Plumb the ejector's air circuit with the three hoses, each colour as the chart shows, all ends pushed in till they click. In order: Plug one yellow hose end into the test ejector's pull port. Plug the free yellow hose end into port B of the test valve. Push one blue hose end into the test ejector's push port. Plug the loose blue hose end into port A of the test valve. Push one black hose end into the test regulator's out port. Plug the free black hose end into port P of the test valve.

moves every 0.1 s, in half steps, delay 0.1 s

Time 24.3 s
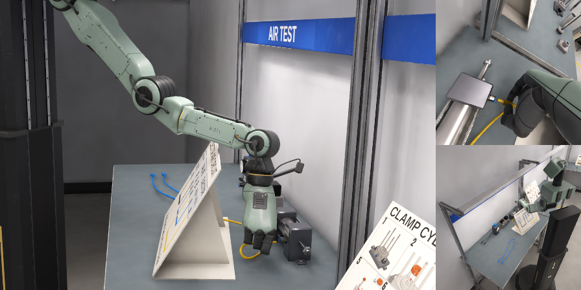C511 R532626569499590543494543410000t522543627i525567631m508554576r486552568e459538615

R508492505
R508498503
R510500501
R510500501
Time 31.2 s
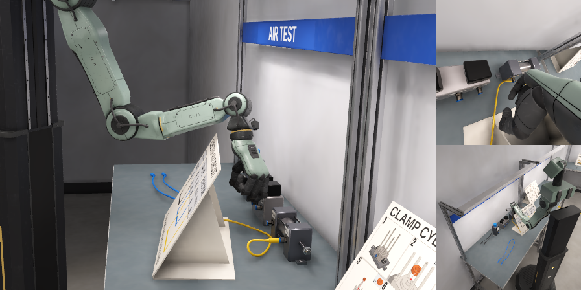C511 R521609620468593515566533433012t522534629i523578631m508552589r487548579e434562645

hold
hold
hold
R500502502498508498500t500499500i500501500
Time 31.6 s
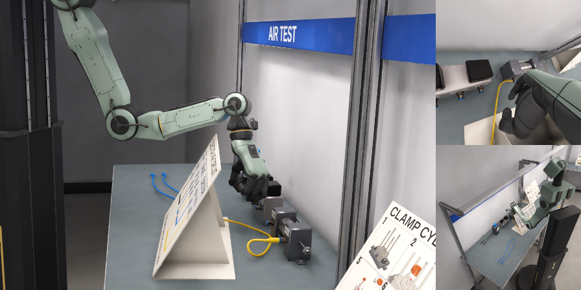C511 R521609620468593515567534434012t522534629i523578631m508552589r487548579e433562645

R500504506496516496500
R501506508493522491500
R501506508491526489500
R501506510489530491500
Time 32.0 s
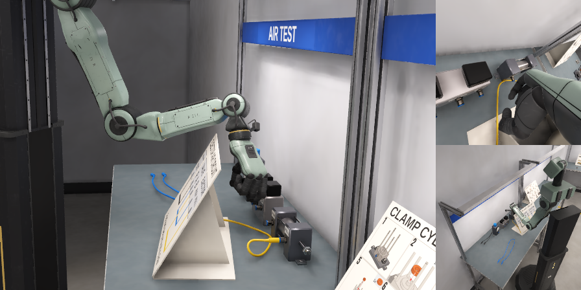C511 R521610621474595515559528424013t522533628i523579631m508552589r487548579e432563646

R503504512489534491500
R501502512487534491500
R499502512487532491500
R497504512487532491500
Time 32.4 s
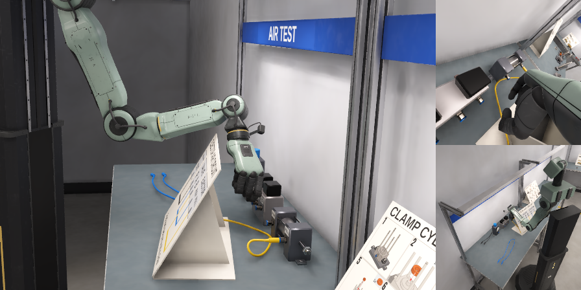C511 R522611623485598511539517409013t522533628i523579631m508552589r487548579e430564650

R493512510484532493500
R490522503484532493500
R488532497485530491500
R487540485485530491500
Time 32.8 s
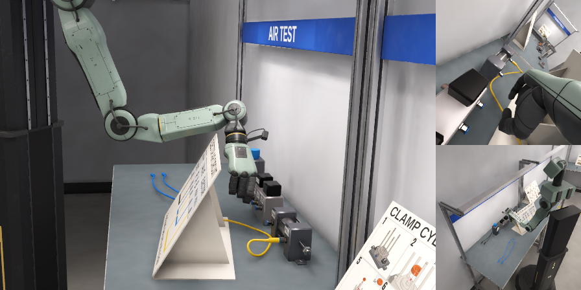C511 R520615624493600503516504401013t522533628i523579631m508552589r487548579e430564653

R488546477485530491500
R492558477486526493500
R497566482490520495500
R499560488494510498500
